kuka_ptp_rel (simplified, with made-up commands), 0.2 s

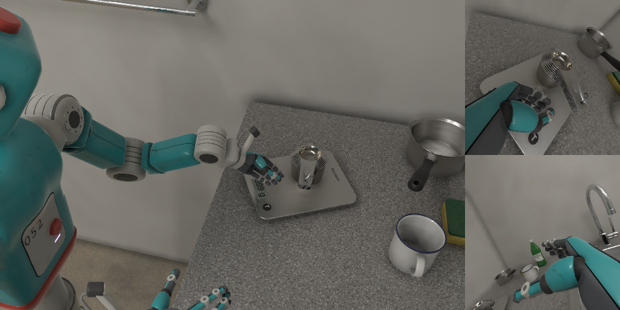R joints 17 26 -5 131 -131 39 -109, 363 -66 233, 30 95 -3, 93 -29 24, 63, tips 10 -8 81, 14 69 82, 3 70 83, -8 70 80, -19 69 68. L joints 14 29 7 109 10 -74 128, 412 296 75, 88 -26 -39, -1 -85 53, 6, tips 10 -26 80, 14 -40 82, 2 -43 82, -8 -44 80, -19 -45 72. Torso joints 420. Camera 481 -355 752, -18 70 -69, 97 25 0

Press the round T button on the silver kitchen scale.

R: PTP_REL {A1 -0.09, A2 0.02, A3 -0.01, A4 -0.02, A5 0.03, A6 -0.10, A7 -0.08}
L: PTP_REL {A1 -0.98, A2 2.47, A3 -3.88, A4 1.82, A5 -3.17, A6 -0.18, A7 -1.20}
L: GRIP(10.4)
L: SET_thumb({thumb_x -0.4, thumb_y 2.8, thumb_z 0.3})
L: SET_index({index_x 0.0, index_y -0.9, index_z 0.3})
L: SET_middle({middle_x 0.0, middle_y 0.8, middle_z 0.1})
